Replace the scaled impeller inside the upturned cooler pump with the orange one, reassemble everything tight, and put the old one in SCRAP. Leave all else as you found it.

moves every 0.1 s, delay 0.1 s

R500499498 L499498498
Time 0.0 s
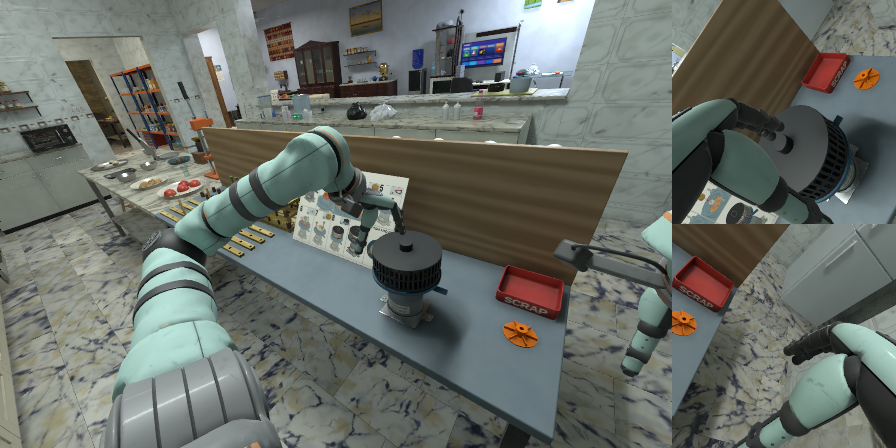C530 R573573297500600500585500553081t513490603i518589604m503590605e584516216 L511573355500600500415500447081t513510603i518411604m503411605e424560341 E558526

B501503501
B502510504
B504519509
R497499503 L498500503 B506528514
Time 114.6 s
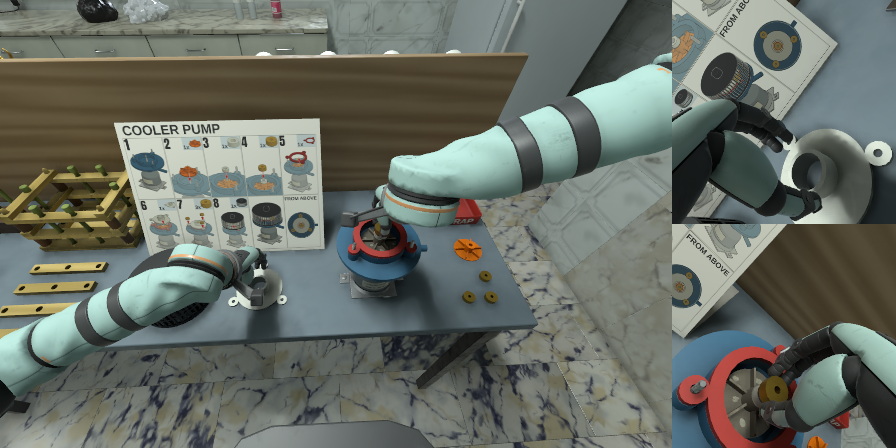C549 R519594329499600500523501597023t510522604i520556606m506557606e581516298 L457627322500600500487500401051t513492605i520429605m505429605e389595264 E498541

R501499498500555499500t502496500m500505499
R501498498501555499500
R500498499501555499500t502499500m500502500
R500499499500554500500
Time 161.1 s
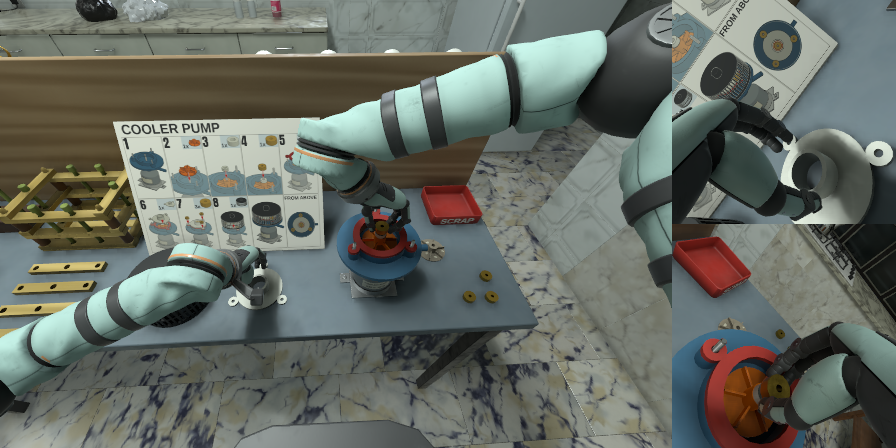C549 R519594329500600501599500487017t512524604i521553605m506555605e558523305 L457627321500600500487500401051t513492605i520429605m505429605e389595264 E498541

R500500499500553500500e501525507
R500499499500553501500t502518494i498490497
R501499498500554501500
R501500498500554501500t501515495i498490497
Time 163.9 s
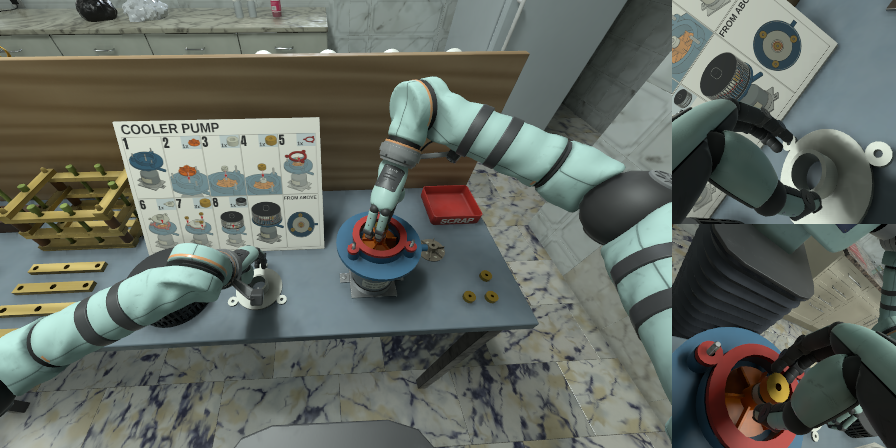C549 R519594329499600500464500407031t513518605i520561605m505561605e580553305 L457627321500600500487500401051t513492605i520429605m505429605e388595264 E498541

R499498499501445499500
R500498498501446500500
R500498498501446500500
R501499499501446499500
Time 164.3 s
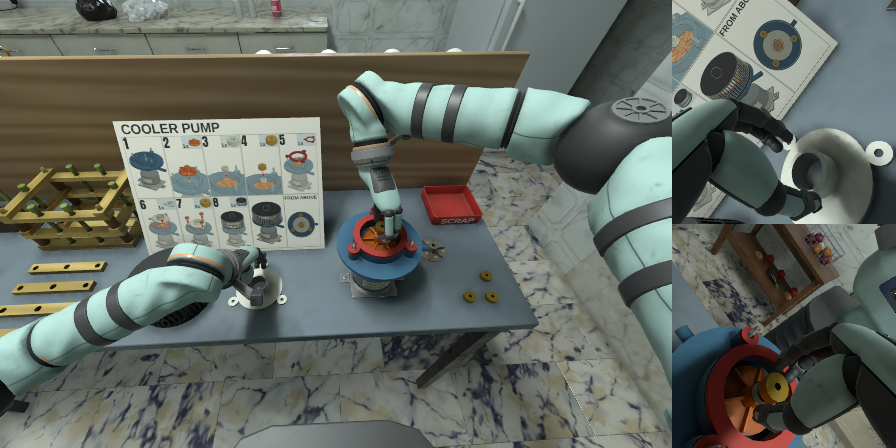C549 R519594329499600501545501411031t513517605i520561605m505561605e564536307 L457627321500600500487500401051t513492605i520429605m505429605e389595264 E498541

R501499499500445499500
R501498499500445500500e486477495
R501498499500446500500
R501499498500446500500
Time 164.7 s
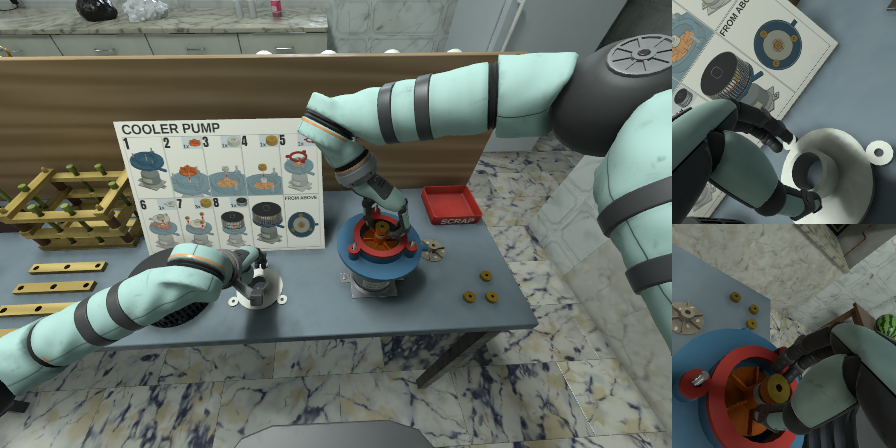C549 R519594329500600500597500474031t513517605i520562605m505561605e558525305 L457627322500600500486500401051t513492605i520429605m505429605e389595264 E498541

R501499498500446500500
R501498499501447500500e518487494
R500498499501447500500
R501498499500447500500
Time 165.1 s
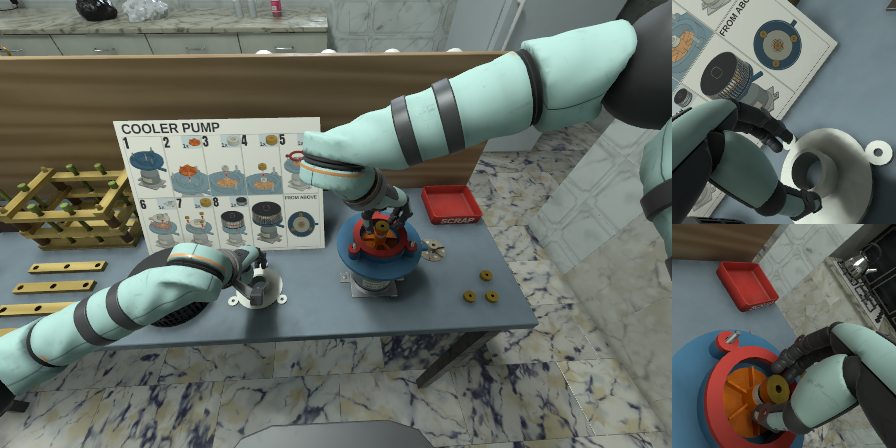C549 R519593329500600501584499555031t513517605i520562605m505561605e564517302 L457627321500600500487500401051t513492605i520429605m505429605e388595264 E498541

R501498499500447500500
R501499499500447500500
R501499499500447500500t500504500i500498500m500498500
R501499499499447501500t500507500i500495500m500496500
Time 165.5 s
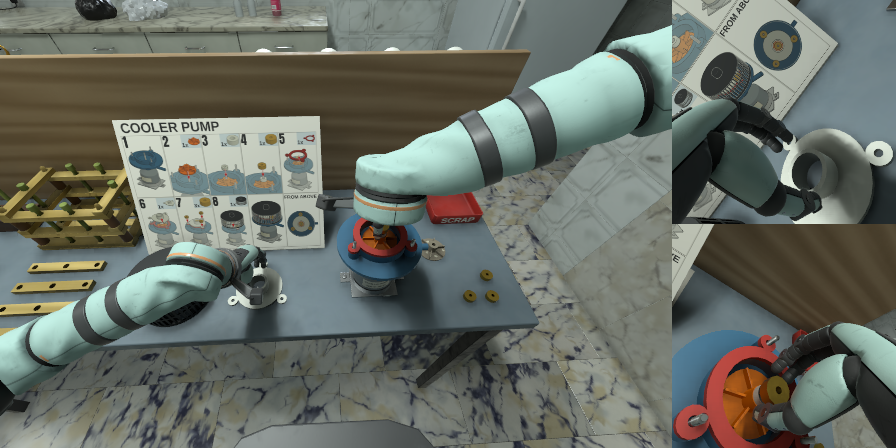C549 R519593328501600501506499600029t513519605i520561605m505560605e581515297 L457626321500600500486500401051t513492605i520429605m505429605e388595264 E498541

R501499499499449501500m500496500
R502498500500458501500t500505500i500495500m500496500
R501498501501471501500t499500500i500495500m500496500
R500498501500485501500t500506498i500498499m500498499
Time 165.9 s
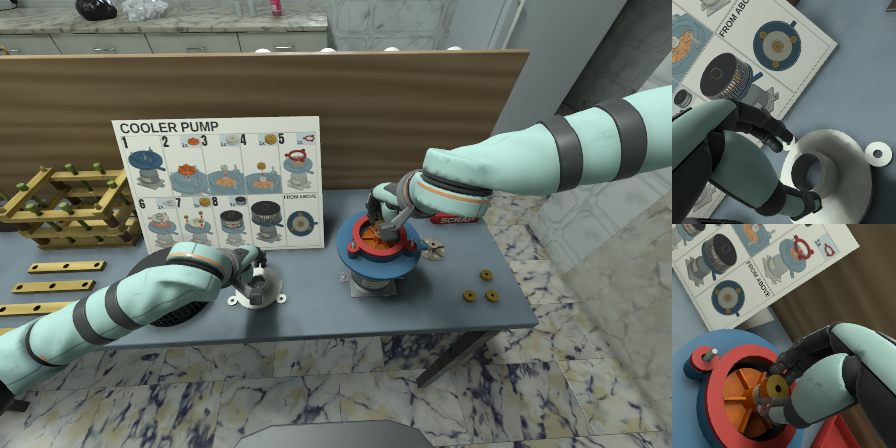C549 R519593328500600501453499588020t514523605i520555605m505556605e596519291 L457626321500600500486500401051t513492605i520429605m505429605e388595264 E498541

Rt501519493i499493498m500493497
Rt503530487i498488496m500489495
Rt503531485i498487495m500488494
R501498501500503500500t502531486i498487495m500486494
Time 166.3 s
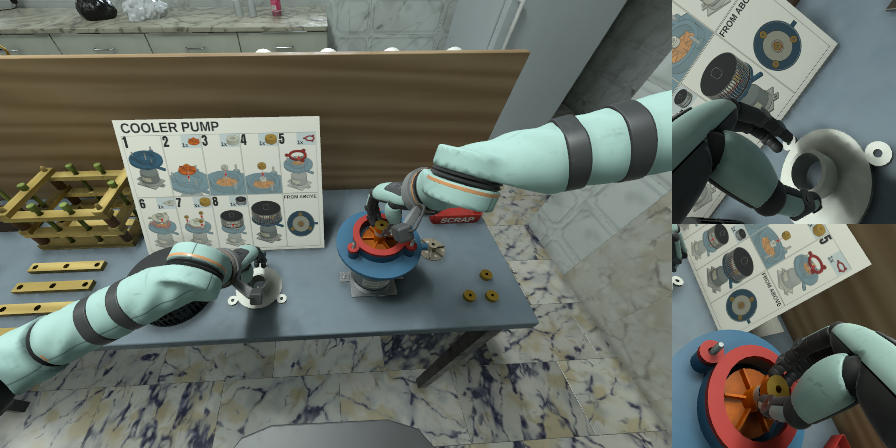C549 R519593328500600501449499586015t515526604i519553605m505554604e597519290 L457626321500600500487500401051t513492605i520429605m505429605e388595264 E498541

R500498501500512500500i498486495
R500499501500525500500t501530486
R500499501499539500500t501528488i499488496m499488495
R501499501499550500500t501525490i499491497m499490496
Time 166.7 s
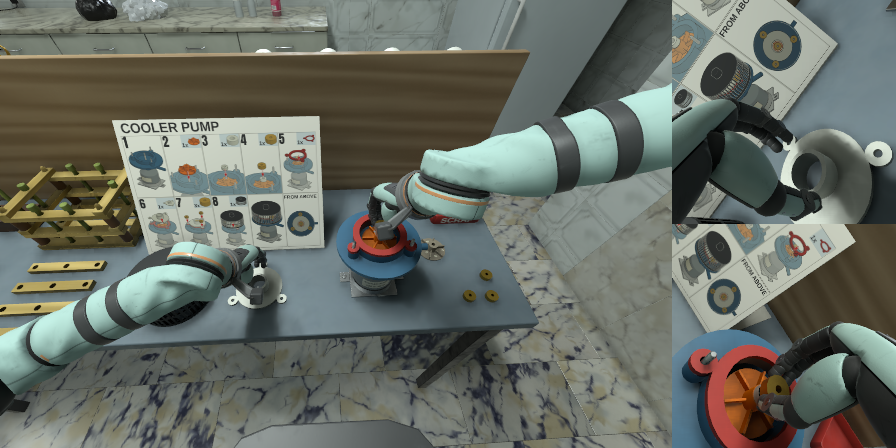C549 R519593328500600500482500598015t514525604i520553604m506554604e590518294 L457626321500600500487500401051t513492605i520429605m505429605e388595264 E498541

R501499501500555500500t500522492i499492498m499491497
R501499500501556500500t500519493i499494498m499492497
R501499500501555500500t500517494i499495498m499493497
R502499500500555500500t501515495i499496499m499494498
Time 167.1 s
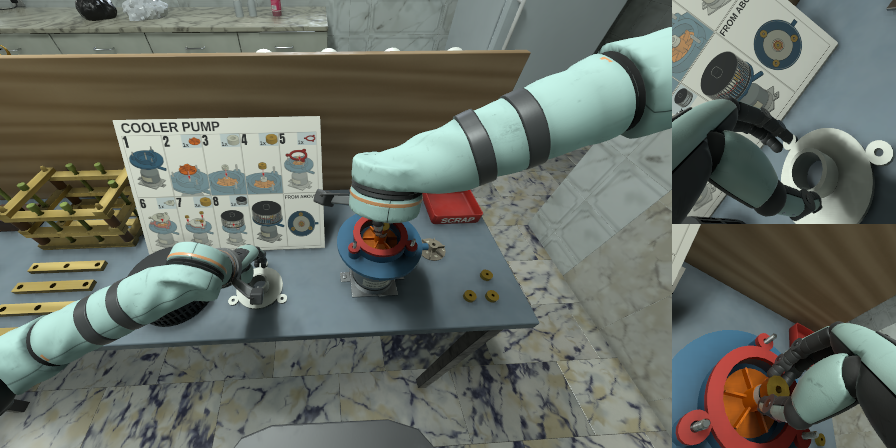C549 R519593329499600501561500579016t513525604i520552604m506555605e571516301 L457627321500600500487500401051t513492605i520429605m505429605e389595264 E498541

R502499499500555500500i499497499
R501499499500555500500t502518494i499495498m499492497
R501499499500554500500t503520493i499493498m500491497
R502499498500553500500t503522492i499492497m500489496
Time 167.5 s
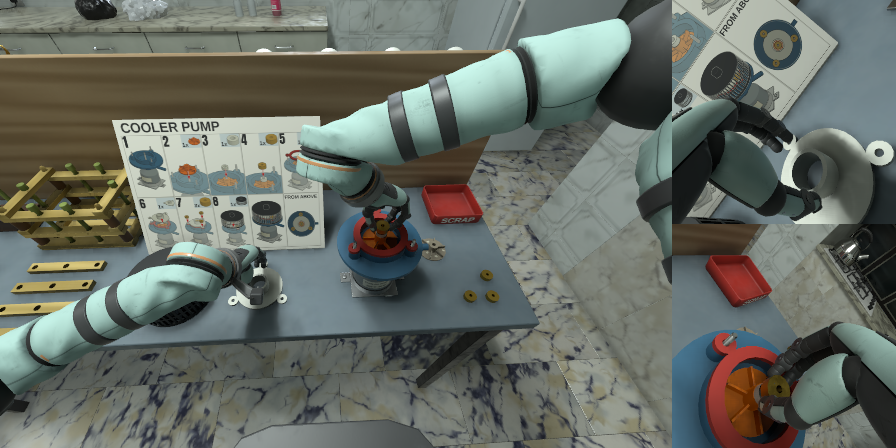C549 R519593329500600501600500508016t513526604i520553604m505555605e559520304 L457627321500600500487500401051t513492605i520429605m505429605e389595264 E498541

R501499498500554500500t503524491i498490497m500488495e496523507
R501499498500554501500m499487495
R501499498500553501500
R501499498500553501500t501522492m499488495
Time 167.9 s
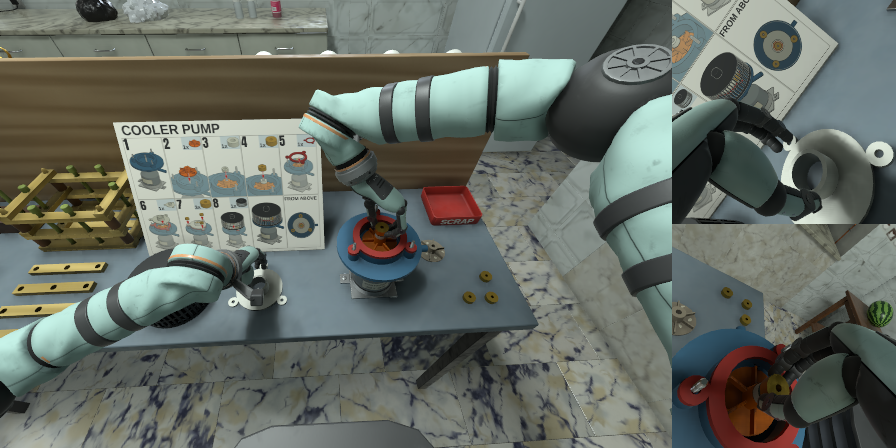C549 R519594329500600500573500431015t515526604i520554605m505555605e559531307 L457627321500600500486500401051t513492605i520429605m505429605e388595263 E498541

R500499498500553501500t500520493i499490497m500489496
R500499498500553500500t500519493i499491497m500490496
R500499498500554500500t499517494i499492498m500491497e533542498
R499500498500554501500t499516495i498494498m499492497
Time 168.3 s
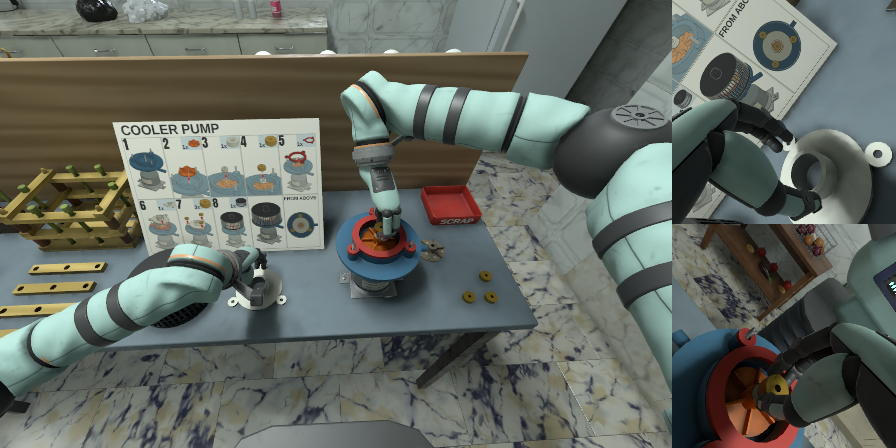C549 R519594329500600500498500400016t515525605i521553605m506554605e572546307 L457627321500600500486500401051t513492605i520429605m505429605e388595263 E498541

R499500499500554501500t499515495m499493497
R499499499500554500500t499514496i499495499
R499499499501554500500t499513496m500494498
R499500499501554500500t499515495i499494498m500493497
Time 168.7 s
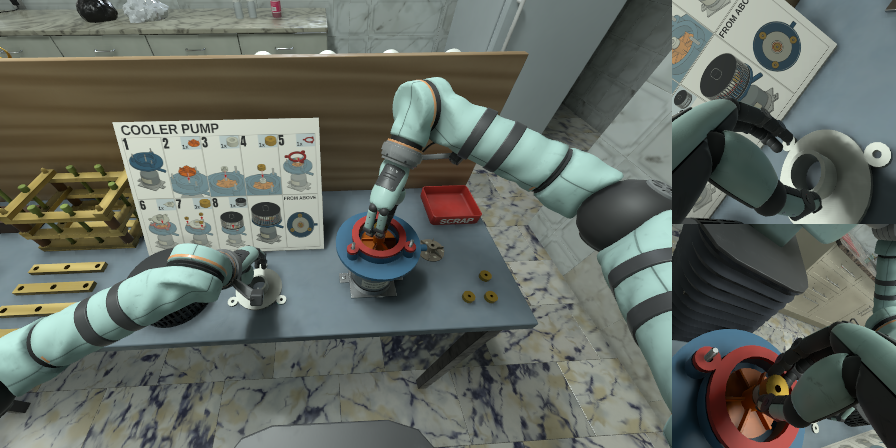C549 R519594329501600500425501434016t515525605i520553605m505554605e588564300 L457627322500600500486500401051t513492605i520429605m505429605e388595264 E498541

R499500500500554501500e525534477
R499500500500554501500t499514496i499495499m500493498
R499499500501554500500t500516495i499495499
R499499500501552500500t500518494i499493498m499491497e511518485
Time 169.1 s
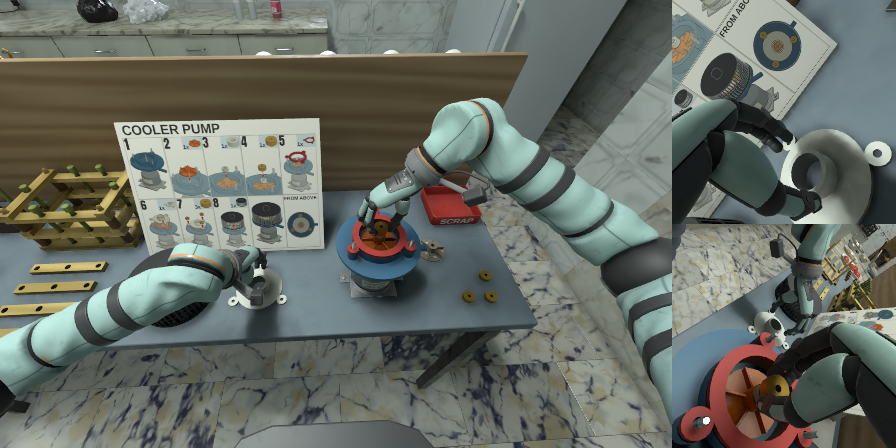C549 R519594329501600500402501521016t514525605i520553605m506555605e598576291 L457627322500600500486500401051t513492605i520429605m505429605e388595264 E498541

R499499501501543501500
R499499501501529501500t500512496i499495498m499494497
R500499501501504500500t500504499i499499500m500498499
R500499501501481499500t500499500i500501500m501501500
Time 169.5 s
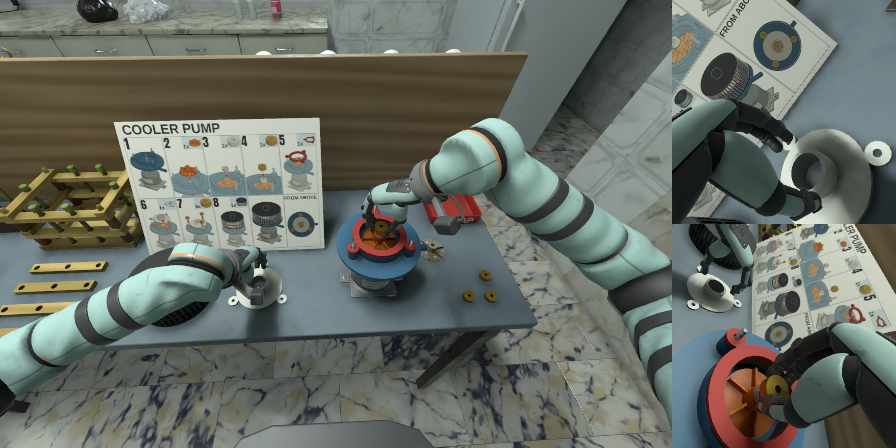C549 R519594329499600500413500549017t514524605i520553605m505554605e600579289 L457627322500600500487500401051t513492605i520429605m505429605e388595264 E498541

R500499501501463499500i500502500m501502500
R500500500500450500500t498499500i500502500m501503501
R500499499500445500500t498499499i500503500m500503500
R499498499501445500500t498495499i500505500m500506500
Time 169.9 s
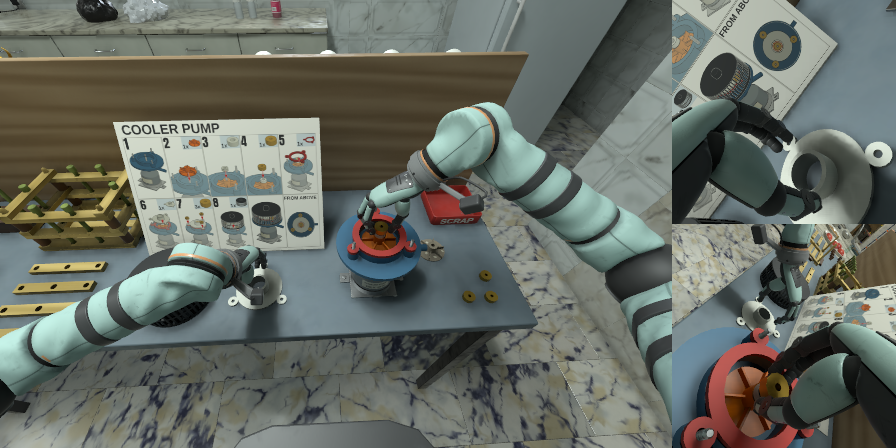C549 R519595329500600500401500483022t514522605i521557605m506557605e596573293 L457627322500600500487500401051t513492605i520429605m505429605e388595264 E498541

R499497499501446500500t499495500i500506500
R499497498501446500500i499504500m500503500
R500498498501445500500i499501500
R500498499500445500500
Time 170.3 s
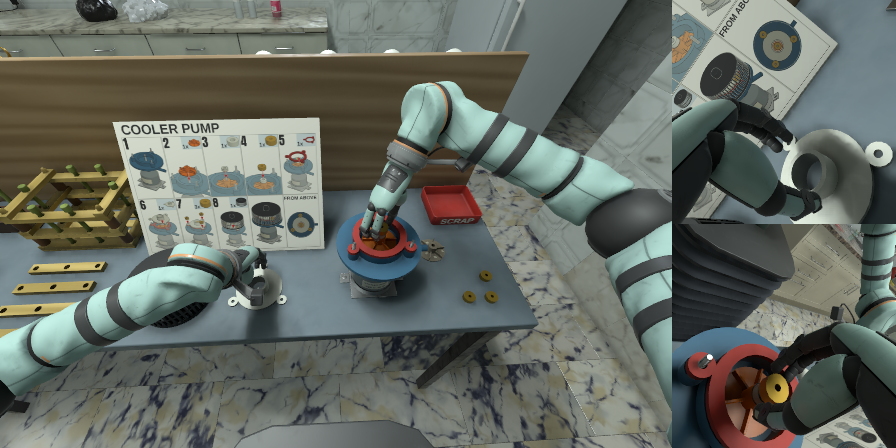C549 R519594329500600500446500416032t513518605i520562605m506562605e584558303 L457627321500600500487500401051t513492605i520429605m505429605e388595264 E498541

R499498499500446499500
R499498499501446499500
R500498499501446500500
R501498499501446500500
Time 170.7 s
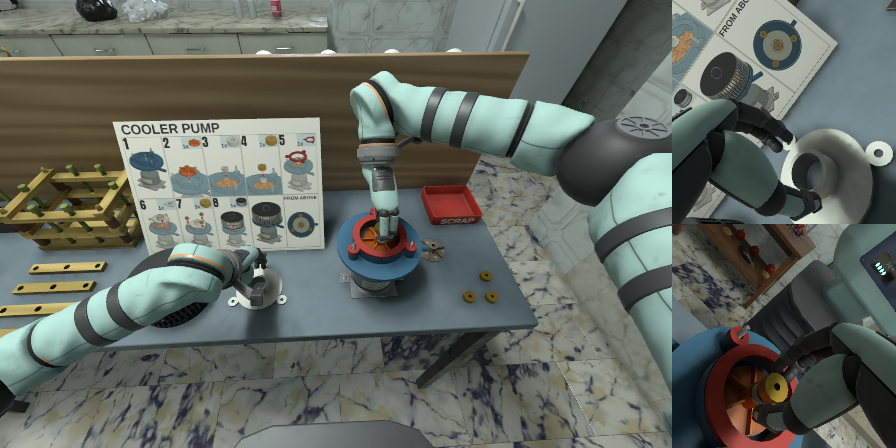C549 R519594329500600500526500403032t513517605i520561605m506562605e567540308 L457627321500600500487500401051t513492605i520429605m505429605e388595264 E498541

R501499498501445500500
R501499498501445500500e479476497
R501499499501446500500
R501499499500446500500
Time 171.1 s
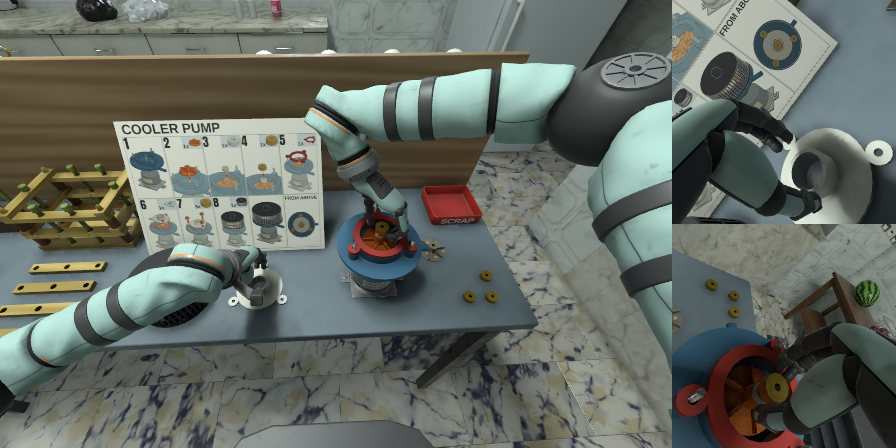C549 R519594329500600501589501455032t513517605i520561605m506562605e559528306 L457627321500600500487500401051t513492605i520429605m505429605e389595264 E498541

R501498499500446500500
R501498499501446500500
R500498499501447500500
R501499499500447500500e522490494
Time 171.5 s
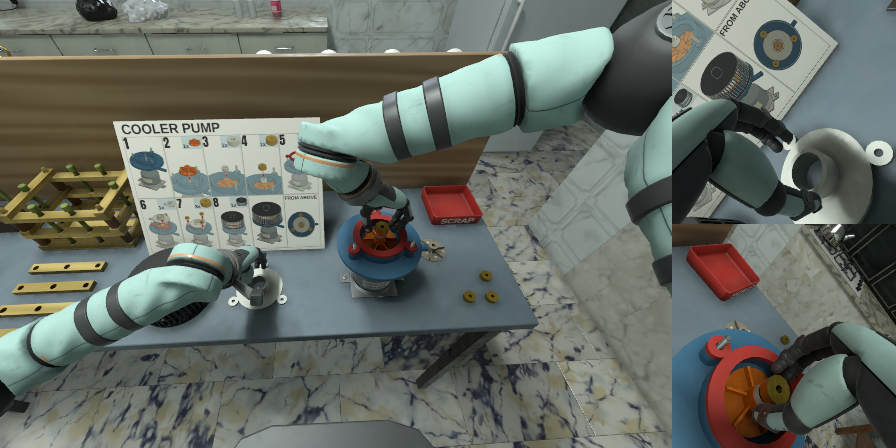C549 R519594329500600501593500536032t513517605i520561605m506562605e562518303 L457627321500600500486500401051t513492605i520429605m505429605e389595264 E498541

R501499499500446500500
R501499499500447500500
R501498499500447500500
R501498499500447500500t500504500i500498500m500498500
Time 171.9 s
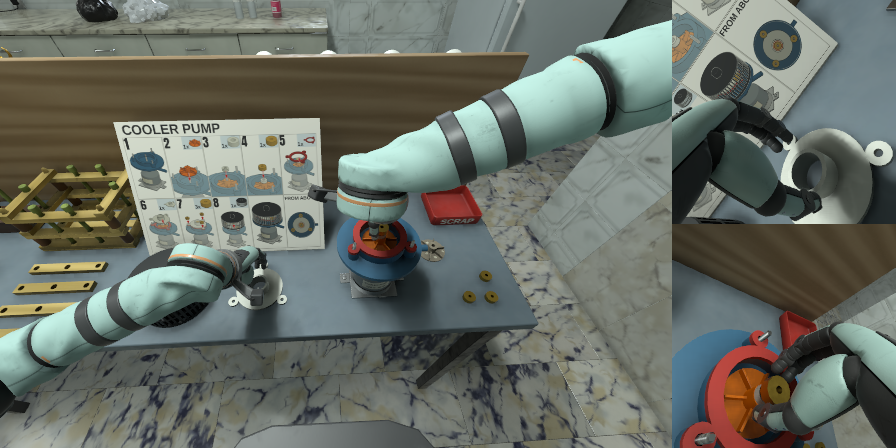C549 R519594329500600500536500593032t513517605i520561605m506562605e576516299 L457627322500600500486500401051t513492605i520429605m505429605e388595264 E498541

R501499499500447500500t500506500i500496500m500495500
R501499499500449501500i500496500
R502498500500459501500t499505500i500496500m500495500
R501498500500471501500t499504500i500496500m500495500
